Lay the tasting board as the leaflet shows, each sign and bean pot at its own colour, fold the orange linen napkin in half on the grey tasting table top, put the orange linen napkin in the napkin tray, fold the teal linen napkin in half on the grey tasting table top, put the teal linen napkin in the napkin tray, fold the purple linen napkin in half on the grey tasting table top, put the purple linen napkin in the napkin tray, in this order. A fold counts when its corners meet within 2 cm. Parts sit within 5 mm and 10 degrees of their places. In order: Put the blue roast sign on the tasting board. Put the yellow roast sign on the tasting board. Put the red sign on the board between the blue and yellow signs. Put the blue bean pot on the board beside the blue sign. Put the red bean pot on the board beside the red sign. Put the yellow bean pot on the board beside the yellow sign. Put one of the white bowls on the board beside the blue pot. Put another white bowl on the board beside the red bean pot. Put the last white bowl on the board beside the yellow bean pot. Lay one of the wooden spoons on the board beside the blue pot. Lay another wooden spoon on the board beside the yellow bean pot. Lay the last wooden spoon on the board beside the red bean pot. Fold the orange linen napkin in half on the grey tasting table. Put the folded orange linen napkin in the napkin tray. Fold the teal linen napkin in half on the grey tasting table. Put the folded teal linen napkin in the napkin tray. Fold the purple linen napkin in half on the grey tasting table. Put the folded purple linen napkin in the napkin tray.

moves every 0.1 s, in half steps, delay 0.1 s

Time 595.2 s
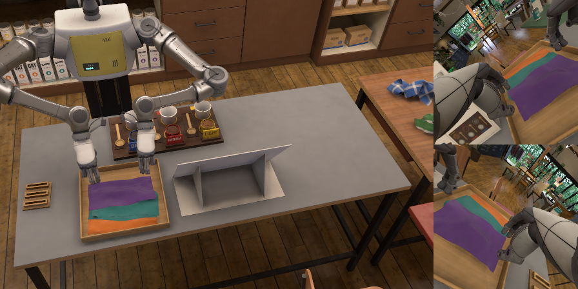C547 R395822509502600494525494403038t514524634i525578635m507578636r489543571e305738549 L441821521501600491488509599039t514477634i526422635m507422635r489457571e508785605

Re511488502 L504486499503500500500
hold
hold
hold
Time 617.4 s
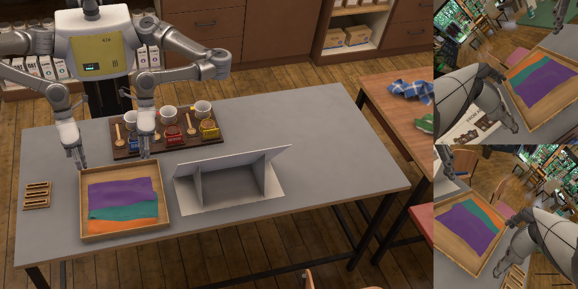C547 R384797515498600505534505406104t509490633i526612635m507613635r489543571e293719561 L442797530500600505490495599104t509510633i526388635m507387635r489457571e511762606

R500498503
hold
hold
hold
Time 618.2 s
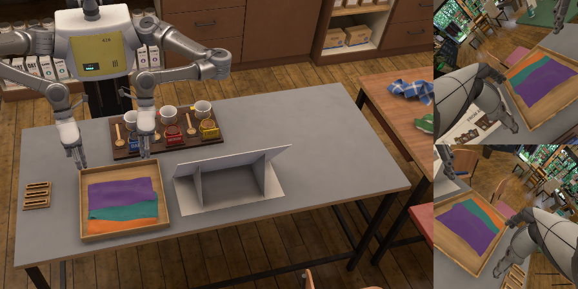C547 R384797515498600505534505406104t509490633i526612635m507613635r489543571e293719561 L442797529500600506490494599104t509510633i526388635m507387635r489457571e511762605

hold
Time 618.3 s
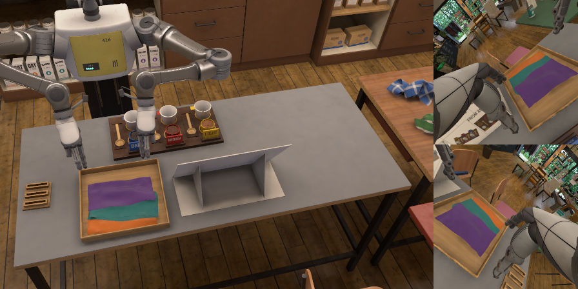C547 R384797515498600505534505406104t509490633i526612635m507613635r489543571e293719561 L442797529500600506490494599104t509510633i526388635m507387635r489457571e511762605

hold
hold
hold
hold
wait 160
done
